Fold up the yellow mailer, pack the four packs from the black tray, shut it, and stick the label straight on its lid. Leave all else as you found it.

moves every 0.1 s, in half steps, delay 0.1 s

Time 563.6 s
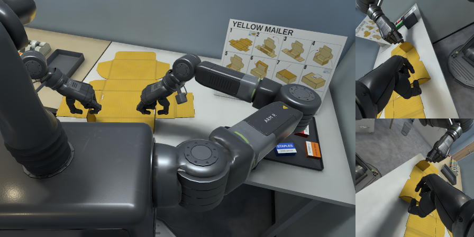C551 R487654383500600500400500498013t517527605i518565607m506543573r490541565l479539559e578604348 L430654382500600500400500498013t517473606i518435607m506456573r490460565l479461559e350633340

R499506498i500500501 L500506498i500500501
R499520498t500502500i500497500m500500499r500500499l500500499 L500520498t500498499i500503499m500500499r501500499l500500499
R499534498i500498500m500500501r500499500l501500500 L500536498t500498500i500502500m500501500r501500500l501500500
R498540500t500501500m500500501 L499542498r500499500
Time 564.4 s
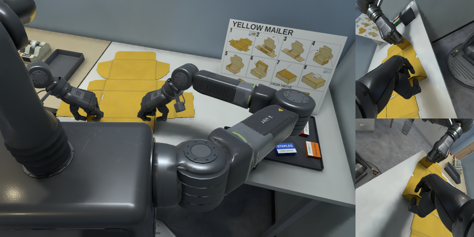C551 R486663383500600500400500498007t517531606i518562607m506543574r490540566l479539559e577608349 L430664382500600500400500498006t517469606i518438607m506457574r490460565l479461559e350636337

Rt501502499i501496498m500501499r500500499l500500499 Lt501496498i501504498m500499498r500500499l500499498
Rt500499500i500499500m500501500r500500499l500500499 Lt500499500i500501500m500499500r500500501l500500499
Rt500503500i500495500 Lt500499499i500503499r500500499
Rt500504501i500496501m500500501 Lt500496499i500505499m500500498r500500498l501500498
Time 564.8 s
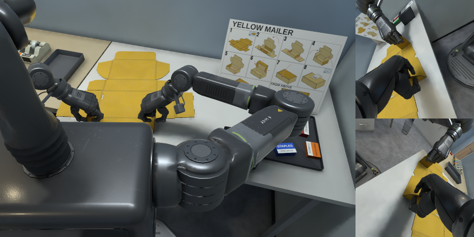C551 R486664383500600500400500498005t518532606i518560607m506544573r490540566l479539559e577608349 L430664382500600500400500498004t518467605i518440607m506456573r490460566l478461559e350637337

Lt501491496i502510496m500500497r500500497
Rt500498500i501495500r500500501 Lt501491496i502509496r500500497l501499497
Ri501495500 Lt501491496i501507497m500500497r500500497l501500498
Rt500500499i500499499 L500498498t501491496i501504499m500500497r500500497l500500498
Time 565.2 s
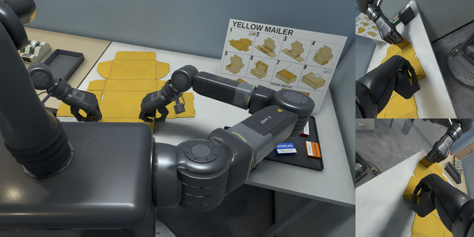C551 R486664383500600500400500498001t517533607i519555608m506544574r490540566l479539559e577608349 L430664382500600500400500498000t518464604i520448604m506455572r490460563l479460556e350637337

Rt500505498i500498498m500500499r500500499 Lt501491496r500500497l500500498
Rt501510496i501495496m500500497r500500497l500500498 Lt501490496i501506498m500500497r500500497l500500498
Rt502512494i502491495l501500497 Lm500500497l500499498
Rt501511495m500500497r500500497 Lt501490495r500499498l500499498
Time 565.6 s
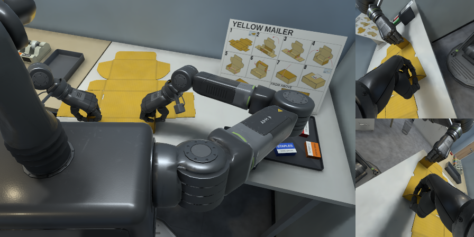C551 R486664383500600500400500498000t517535606i520550605m506544573r490540564l478539558e577608349 L430664382500600500400500498000t518463605i521449605m506454570r490460559l479460554e350637337

Rt501511495m500500497r500500497l501501497 Lm500500497r500499498l500499498
Ri501494497m500500497r500500497 Lm500500497
Rm500500497r500500497l500500498 Lr500499499l500499499
Rm500500497r500500497l500500498
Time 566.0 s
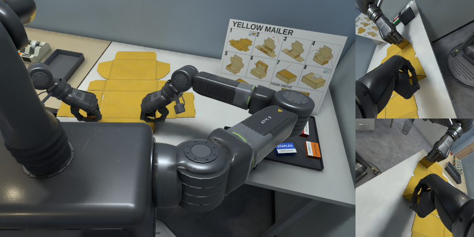C551 R486664383500600500400500498000t518536606i521550606m506545571r490540561l479540555e577608349 L430664382500600500400500498000t518463606i520449605m506454566r490459557l478459552e350637337

Rt501511494i500493496m500500497l500500498 Lm500501498r499499499
B500501499
Rm500500497r500501498l500501498 B497508492
Lm500500498r500498499 B493522478
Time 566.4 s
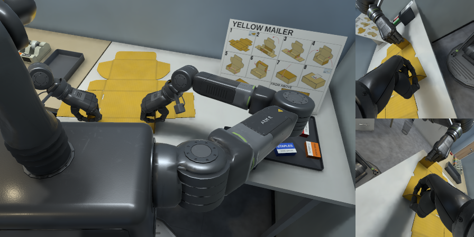C551 R486664383500600500400500498000t517536606i520550606m506546569r490540558l479540553e577608348 L431664382500600500400500498000t518463605i520448606m506454564r490458556l478458551e350637337

B489538462
Rm500500498r499501499l500501499 B487549452
B486556446
B486555447
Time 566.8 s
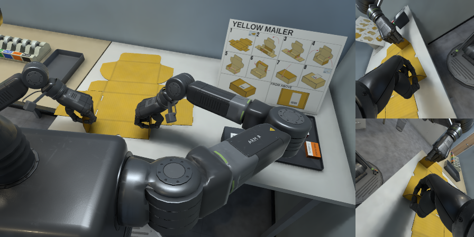C551 R481664375500600500400500509000t517536606i520550606m506547566r490541557l478541551e569608334 L425664380500600500400500509000t518463605i520448606m506454562r490457556l478458551e341636343

Rm500499498r500502499 B488548452
B490536464
B495520479
Ri501493495m500499498
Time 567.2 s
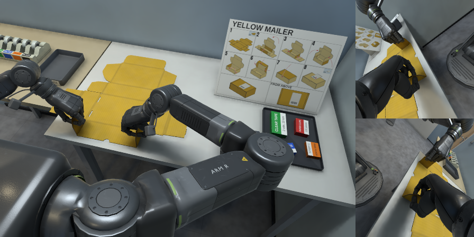C551 R472664367500600500402500521000t517536606i520550606m506546564r490543556l478542551e554608313 L417664379500600500402500521000t518463605i520448605m506454562r490457556l478458551e330637353

hold
hold
Lt501490496i501508496
hold
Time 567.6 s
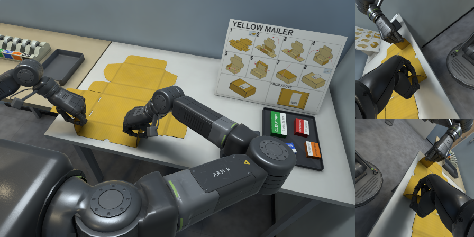C551 R474664367499600500402499522000t517536606i520551606m506545562r490543556l478542551e553608311 L419664379500600500402500522000t518462605i520448606m506454562r490457556l478458551e330637355

hold
hold
hold
hold
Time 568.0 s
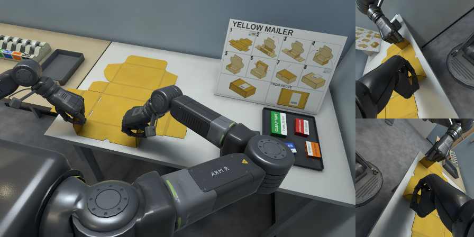C551 R473664367500600500402500522000t517536606i520551606m506545562r490543556l478542551e553608312 L419664379500600500402500522000t517462606i519448606m506454562r490457556l478458551e330637355

L500498500
Rt502508496i501493496 Lt502492496
Rt500504498i500497498 Lt501497498i501503498
Rt500499500i501500500 Lt500501500i500500499
Rt500499500i500501500 Li500499500
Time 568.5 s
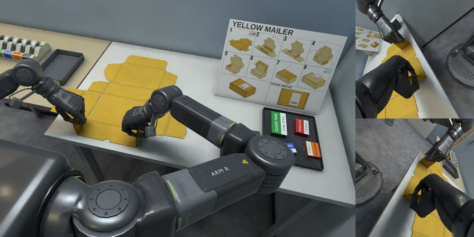C551 R473664367500600500402500522000t517536606i519551606m506545562r490543556l478542551e553608312 L419664379500600500402500522000t518462606i519448606m506454562r490457556l478458551e330637355

Rt500498500i500502500 Lt500502500i500498500
Rt500498500i500503500 Lt500503500i500497500
Rt500495500i500506500m500500501 Lt500505500i499494500m500500501
Ri499508501m500499505r500499502l500499501 Li499493501m500501505r500501502l500500503
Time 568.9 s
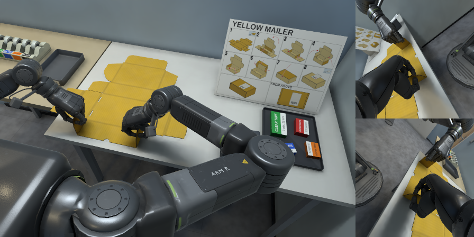C551 R473664367500600500402500522000t517534606i520553606m506545562r490543556l478542551e553608312 L419664379500600500402500522000t517464606i520446606m506454562r490457556l478458551e330636355

Rt500499500i498507501m500499506r500498506l500498505 Lt500502500m500502507r500502506l500501504
Rm500500506r500498505l500499504 Li499497501m500502507r500502504l501502506
Ri499502501m500500506r500497505l501499506 Lm500501507r500502506l501501503
Rm500500502r500499505 Lm500500505r500501505
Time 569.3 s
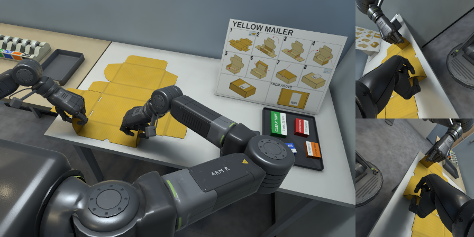C551 R473664367500600500402500522006t517531606i518561607m506544568r490541560l478540554e553608312 L419664379500600500402500522005t517468606i518439607m506456569r490459560l478460555e330636355

Rm500500502l501499504 Lm500500503r500501505l500500502
Rm500500502r500501503l500500502 Lm500500502r500500502
Lr500500501
Rm500500502l500500501 Ll500500501
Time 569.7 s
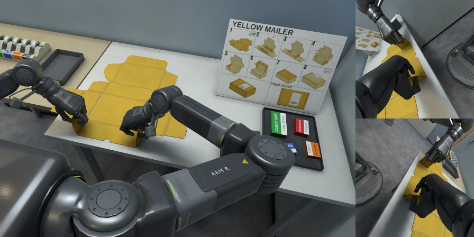C551 R473664367500600500402500522006t517532606i518562608m506544572r490540565l479539559e553608312 L419664379500600500402500522005t517468606i518438607m506457574r490460565l478460558e330636355

R500492498t500497500i499503500m500500502 L499492498t500503500i499497500
R500478498 L499480498
R502464500t500496500i499504500 L498464500t500504500i499496500l501501501
R503456503t500496500i500504500 L500458502t500504500i500496500
R507458514t500496500i500504500 L502460515500500498500t500504500i500496500
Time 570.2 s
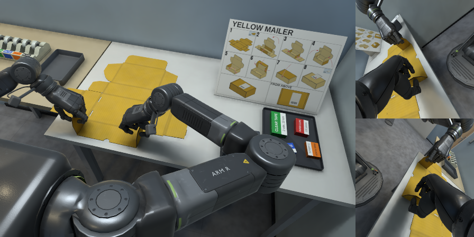C551 R473661367500600500402500522010t517529606i517565608m506544574r490540566l479539560e553607312 L419661379500600500402500522010t517471606i518435607m506457574r490460566l478460559e330635356

R515470539500500502500t500496500i500504499 L504472540499500496500t500504500i500496500
R524482568501500504500t499497500i499504499 L506482572499500496500t499504500i499496500
R535490596502500507500t499496500i499504500 L509490601498500493500t499504500i499496500
R540496611502500509500t499496500i499504500e471504548 L514494617498500493500t499504500i499496500
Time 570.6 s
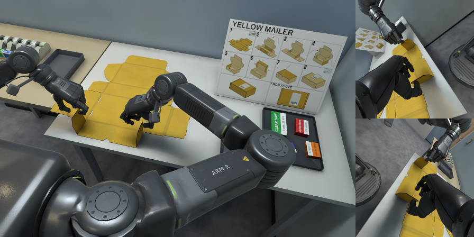C551 R476655374499600500402499522018t517524606i517570607m506544574r490540566l479539560e552606314 L419655386502600500402502522017t517476606i517430608m506457574r490460566l479461560e332633359

R546500619t500495500i500504500 L511500627500500492500t500504500i500496500
R549508616503500505500i500504500 L507510626501500494500t500504500i500496500
R553522606503500505500t500497500 L498522621501500496500
R559536600 L491536615501500496500
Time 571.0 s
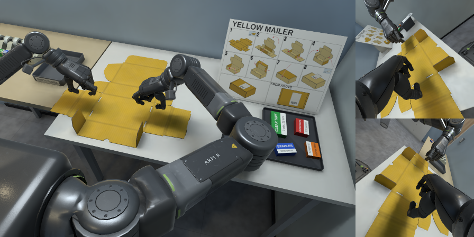C551 R484655396494600501403494521025t516519606i517575607m506544574r490540566l479539560e546607324 L421656409506600498403507522025t517481606i517425608m506457574r490460566l479461560e343631367

R564548591 L484546610
R560550579 L481550598
R549544560 L483542576
R533528539 L488530548
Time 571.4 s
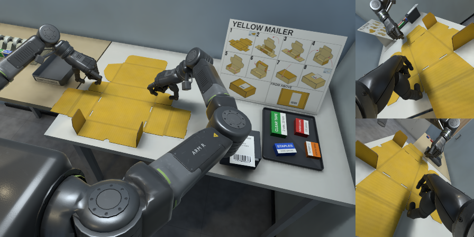C551 R495664414492600501403492521027t516518606i517576607m506544574r490540566l479539560e534612336 L419664431509600497403509522027t517482606i517424608m506457574r490460566l479461560e356626374

R518512519 L492514523
hold
R500498498
L499498498
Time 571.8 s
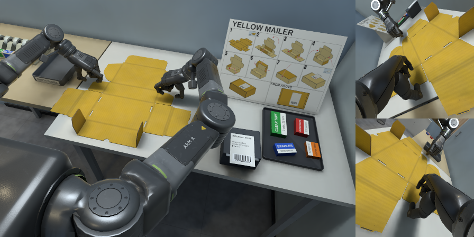C551 R499668419492600502403492521027t516518606i517576607m506544574r490540566l479539560e527612341 L418668438508600498403509522027t517482606i517424608m506457574r490460566l479461560e363623376

L499500498
R499512498 L500512498
R496530499 L503528497
R494540499 L505540497
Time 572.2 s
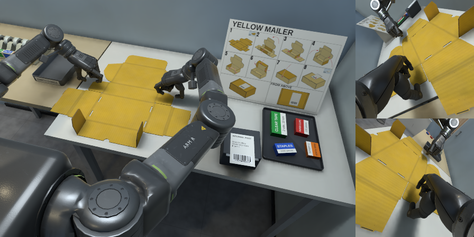C551 R499668419492600502403492521027t516518606i517576607m506544574r490540566l479539560e527613341 L418669438508600498403508522027t517482606i517424608m506457574r490460566l479461560e363623376

R492538500 L507538496
R488524499 L512524495
R484510500 L516510494
R481490501e494490507 L516490494
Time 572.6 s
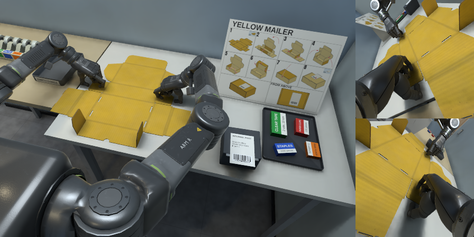C551 R498675420492600502403492522027t516518606i517576607m506544574r490540566l479539560e524616342 L419675437508600498403508522027t516482606i517424608m506457574r490460566l479461560e365625375

R485474500 L512474495
R489462501 L511462497
R488460499 L512458495t499499500
R484462500t499502499 L514462493
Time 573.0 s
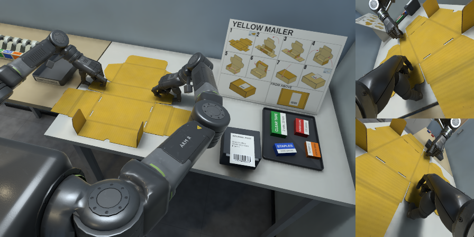C551 R496672420493600502403493522029t517516607i517576607m506544574r490540566l479539560e525614342 L421672437508600498403508522029t517484607i517424608m506457574r490460566l479461560e365624376

R481464501t499503499 L517466492t499498499
R479470501 L518470492t499497498
R479476503 L518476492
R477478502t499504499 L522478493t499496498
